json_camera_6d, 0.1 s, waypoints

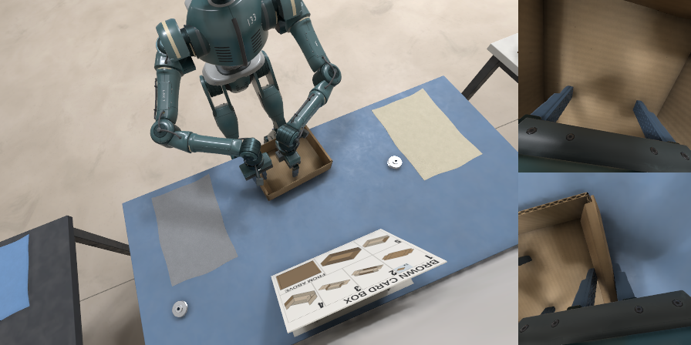R 4 23 1059, 15 47 87, -89 46 -9, 27. L 117 -36 1089, 11 42 90, 45 79 -42, 100. Base. Camera 1776, -11 -42 -90
{"right": {"position": [0.004, 0.023, 1.059], "rotation": [0.438, 0.755, -0.489, -0.886, 0.455, -0.090], "gripper": 0.027}, "left": {"position": [0.117, -0.036, 1.089], "rotation": [0.887, -0.451, 0.099, 0.448, 0.789, -0.420], "gripper": 0.100}, "base": [0.000, 0.000, 0.000]}

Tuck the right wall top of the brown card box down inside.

{"right": {"position": [0.002, 0.026, 1.060], "rotation": [0.436, 0.758, -0.486, -0.889, 0.445, -0.103], "gripper": 0.022}, "left": {"position": [0.118, -0.034, 1.094], "rotation": [0.888, -0.450, 0.099, 0.447, 0.791, -0.417], "gripper": 0.100}, "base": [-0.001, 0.000, 0.000]}
